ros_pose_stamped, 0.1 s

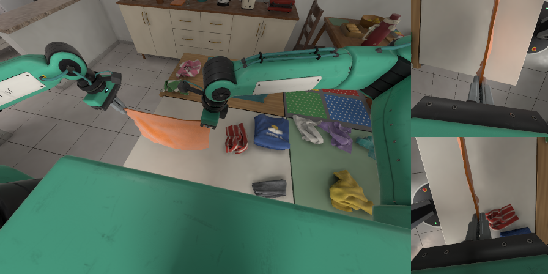R 421 69 1106, 15 13 -98, 99 0 15, 3. L 421 406 1100, 14 -15 -98, -99 0 -14, 3. Base. Head 12 58. Camera 122 16 1502, 52 11 -85, 21 -98 0
right_pose: {position: {x: 0.4211, y: 0.0686, z: 1.1057}, orientation: {x: 0.699, y: 0.709, z: 0.099, w: 0.008}}
right_gripper: {position: 0.0029}
left_pose: {position: {x: 0.4207, y: 0.4064, z: 1.1000}, orientation: {x: 0.699, y: -0.708, z: 0.102, w: 0.004}}
left_gripper: {position: 0.0030}
base: {forward: 0.0000, left: 0.0000, turn_left: 0.000}
head: {pan: 0.208, tilt: 1.013}

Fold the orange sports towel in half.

right_pose: {position: {x: 0.4204, y: 0.0691, z: 1.1040}, orientation: {x: 0.701, y: 0.707, z: 0.098, w: 0.001}}
right_gripper: {position: 0.0000}
left_pose: {position: {x: 0.4195, y: 0.4063, z: 1.1016}, orientation: {x: 0.699, y: -0.708, z: 0.099, w: -0.001}}
left_gripper: {position: 0.0004}
base: {forward: -0.0001, left: 0.0000, turn_left: 0.000}
